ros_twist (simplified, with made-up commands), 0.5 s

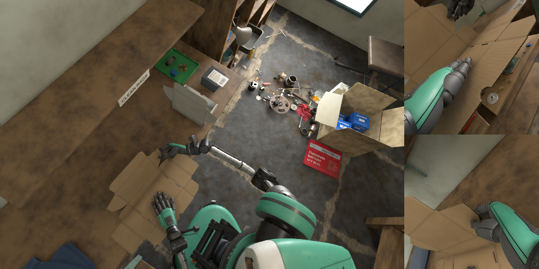R 554 -170 932, 19 96 -21, 90 -25 -35, 0, tips 17 68 115, 23 77 126, 5 78 125, -10 43 56, -22 42 51. L 402 -7 757, 28 -16 -95, -81 50 -32, 30, tips 55 -104 74, 27 -143 97, 4 -154 101, -18 -144 98, -40 -123 85. Base. Camera 352 22 1965, 10 -38 -92, -83 -54 13

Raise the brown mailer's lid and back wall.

right_twist: {linear: {x: 0.042, y: 0.000, z: -0.007}, angular: {x: 0.05, y: 0.28, z: -0.06}}
right_gripper: {position: 0.000}
right_thumb: {thumb_x: 0.000, thumb_y: 0.000, thumb_z: 0.000}
right_index: {index_x: 0.001, index_y: -0.002, index_z: 0.000}
right_middle: {middle_x: -0.001, middle_y: 0.002, middle_z: 0.001}
right_ring: {ring_x: 0.000, ring_y: 0.000, ring_z: 0.000}
right_little: {little_x: 0.000, little_y: 0.000, little_z: 0.000}
left_twist: {linear: {x: 0.000, y: 0.000, z: 0.000}, angular: {x: 0.00, y: 0.00, z: 0.00}}
left_gripper: {position: 0.015}
left_thumb: {thumb_x: 0.000, thumb_y: 0.000, thumb_z: 0.000}
left_index: {index_x: 0.000, index_y: -0.002, index_z: 0.000}
left_middle: {middle_x: 0.000, middle_y: 0.000, middle_z: 0.000}
left_ring: {ring_x: 0.002, ring_y: 0.000, ring_z: 0.002}
left_little: {little_x: 0.000, little_y: 0.000, little_z: 0.000}
cmd_vel: {linear: {x: 0.000, y: 0.000}, angular: {z: 0.000}}
